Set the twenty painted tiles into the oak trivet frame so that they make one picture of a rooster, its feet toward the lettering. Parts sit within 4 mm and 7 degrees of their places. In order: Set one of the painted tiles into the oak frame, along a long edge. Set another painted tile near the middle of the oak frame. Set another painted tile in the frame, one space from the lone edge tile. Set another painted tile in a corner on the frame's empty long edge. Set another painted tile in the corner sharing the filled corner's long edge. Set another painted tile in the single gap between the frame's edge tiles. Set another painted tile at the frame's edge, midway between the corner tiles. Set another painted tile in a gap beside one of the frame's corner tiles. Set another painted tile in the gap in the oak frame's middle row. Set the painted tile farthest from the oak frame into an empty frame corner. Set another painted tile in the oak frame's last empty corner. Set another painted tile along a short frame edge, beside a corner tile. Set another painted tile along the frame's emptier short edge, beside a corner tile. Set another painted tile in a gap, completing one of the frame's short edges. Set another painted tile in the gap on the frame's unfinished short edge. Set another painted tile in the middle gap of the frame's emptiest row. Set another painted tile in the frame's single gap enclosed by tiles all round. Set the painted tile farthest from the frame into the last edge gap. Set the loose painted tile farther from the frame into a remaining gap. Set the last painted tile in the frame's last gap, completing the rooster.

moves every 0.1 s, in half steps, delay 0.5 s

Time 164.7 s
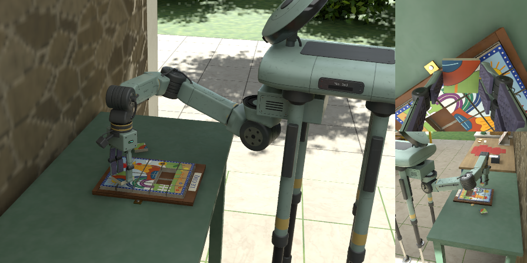C524 R448688596499600500441499581049e481641683

R541516536499536498500e539512537
R525512521501522497500e517518523
R511506510501510497500
hold
hold
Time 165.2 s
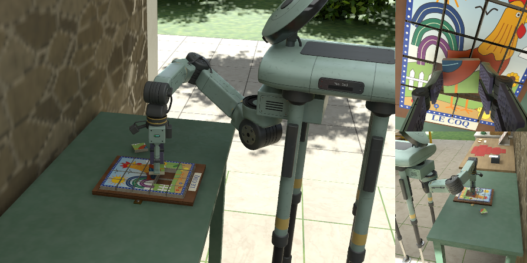C524 R471693617499600500505500600049e502636703

hold
R500506500
R500512500
R500514500
R500512500
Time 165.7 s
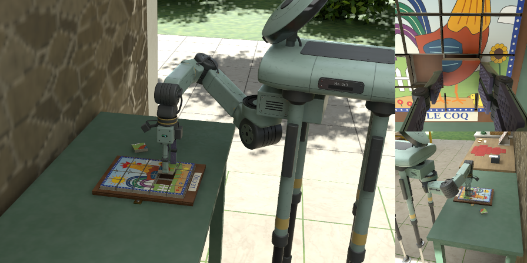C524 R476695621500600500519500598049e505639706

R500510500
R500506500500500500510
R500502500500500500508
hold
hold
hold
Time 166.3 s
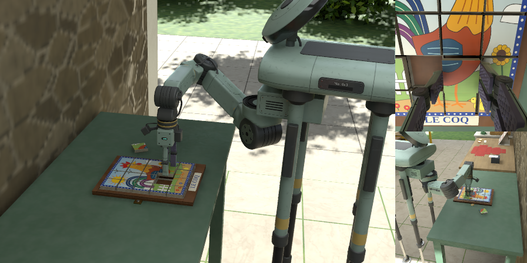C524 R476698621500600500519500598049e504640706

hold
R499490503
R498482505500500500506
R491476515500496500500
R485474529500492500500
R473476552500486500500
